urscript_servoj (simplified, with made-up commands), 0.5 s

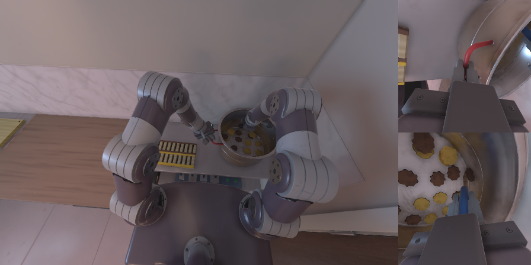R joints 4 20 45 85 -31 5 -58, 533 -232 939, 42 -8 -90, 90 -9 43, 18. L joints -18 27 27 104 80 26 -45, 423 -30 947, 11 -49 -87, 18 -85 50, 9. Torso joints 753. Base. Camera 13 6 1616, 55 5 -84, 9 -100 0
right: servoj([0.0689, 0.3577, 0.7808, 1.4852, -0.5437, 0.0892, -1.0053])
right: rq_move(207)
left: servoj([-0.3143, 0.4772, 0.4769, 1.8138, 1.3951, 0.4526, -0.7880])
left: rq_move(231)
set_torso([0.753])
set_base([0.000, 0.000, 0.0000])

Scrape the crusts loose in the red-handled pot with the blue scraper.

right: servoj([0.0707, 0.3948, 0.8093, 1.4259, -0.5622, 0.0849, -0.9886])
right: rq_move(255)
left: servoj([-0.3146, 0.4776, 0.4762, 1.8135, 1.3933, 0.4533, -0.7882])
left: rq_move(255)
set_base([0.000, 0.000, -0.0001])
